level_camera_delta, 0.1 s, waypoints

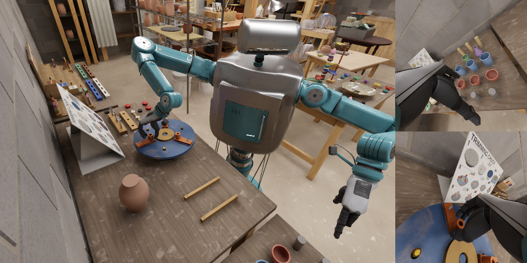R -200 585 718, -1 100 1, -98 -1 21, 36, tips 15 21 124, 24 72 126, 6 72 125. L 421 534 307, 0 100 0, 47 0 88, 72, tips 15 12 123, 16 -106 124, 6 -44 74. Base. Camera 706, 2 61 79, 100 -3 0

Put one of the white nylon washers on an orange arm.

R500500500500500500501t500500500i500500500m500499500 L500500500500501500499t500499501i500501500m500500501 B499500500
